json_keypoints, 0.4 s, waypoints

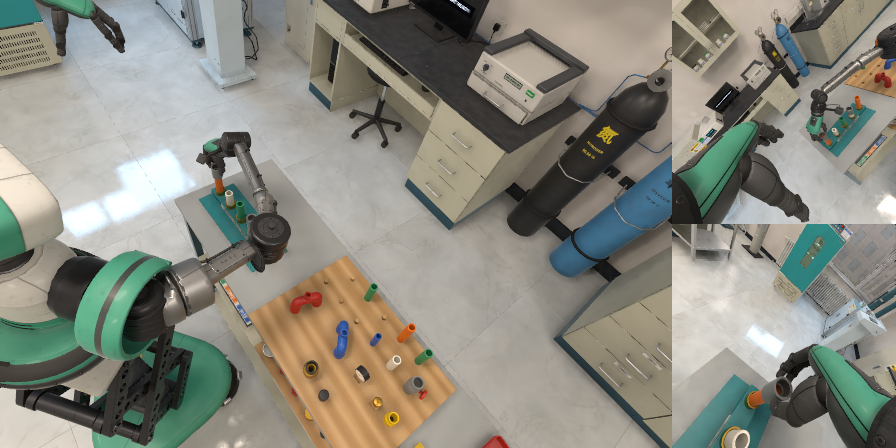R 576 -71 165, 0 2 -100, 50 87 2, 29, tips 15 24 124, 24 68 125, 6 67 125, -10 43 56, -22 42 51. L 480 133 565, 0 0 -100, -62 78 0, 96, tips 15 12 123, 21 -106 124, 4 -106 125, -13 -107 122, -28 -104 102. Base. Camera -155 -541 1111, 57 4 -82, 27 -95 15
{"right": {"points": [575.7, -73.4, 284.8, 563.7, -92.3, 164.5, 588.0, -50.2, 165.3], "thumb": [14.9, 23.7, 124.4], "index": [23.7, 67.7, 125.5], "middle": [6.0, 66.8, 125.1], "ring": [-9.9, 43.2, 55.7], "little": [-21.8, 41.5, 51.0]}, "left": {"points": [480.2, 132.7, 685.1, 444.2, 178.2, 565.1, 516.3, 87.3, 565.1], "thumb": [15.1, 12.0, 123.1], "index": [21.1, -105.7, 124.2], "middle": [4.0, -106.2, 125.3], "ring": [-12.5, -106.9, 121.5], "little": [-28.1, -104.4, 102.2]}, "base": [0.0, 0.0, 0.000]}

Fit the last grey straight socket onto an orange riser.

{"right": {"points": [574.8, -73.6, 297.2, 559.4, -98.4, 176.7, 590.5, -44.5, 177.7], "thumb": [14.8, 17.7, 124.3], "index": [23.7, 75.6, 125.5], "middle": [6.0, 75.6, 125.1], "ring": [-9.9, 41.7, 58.7], "little": [-21.7, 40.5, 53.0]}, "left": {"points": [480.2, 132.6, 685.1, 444.2, 178.1, 565.1, 516.3, 87.2, 565.1]}}
